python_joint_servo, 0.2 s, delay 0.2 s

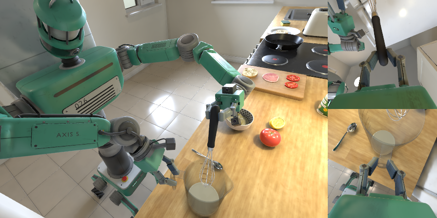R joints 130 22 50 107 -96 -43 72, 583 -108 107, 55 16 -82, 28 -96 0, 22. L joints 102 23 69 62 37 -61 58, 644 24 282, -5 -98 21, 97 0 23, 22. Torso joints 285. Base. Camera 737 -298 591, -48 59 -65, 82 56 -10
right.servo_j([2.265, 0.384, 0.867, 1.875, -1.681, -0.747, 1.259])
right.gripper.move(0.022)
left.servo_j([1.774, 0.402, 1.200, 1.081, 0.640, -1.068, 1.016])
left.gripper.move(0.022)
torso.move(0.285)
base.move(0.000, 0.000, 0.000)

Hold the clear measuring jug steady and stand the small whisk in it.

right.servo_j([2.265, 0.384, 0.867, 1.875, -1.684, -0.747, 1.261])
right.gripper.move(0.000)
left.servo_j([1.725, 0.317, 1.128, 1.017, 0.601, -1.037, 1.021])
left.gripper.move(0.000)
